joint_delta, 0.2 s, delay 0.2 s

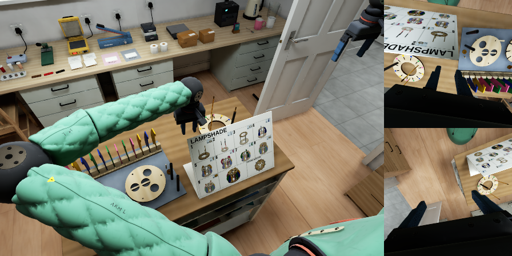R joints 144 63 -121 112 -63 98 -135, 631 -390 535, 0 0 -100, 0 100 0, 110. L joints 114 53 -114 122 100 -79 65, 654 222 281, 1 0 -100, 0 100 0, 35. Torso joints 751. Base. Camera 107 410 970, 61 -22 -76, -31 -95 3

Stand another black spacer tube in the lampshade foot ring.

R499499500498500500499500 L505612467550458487447502 B500500500
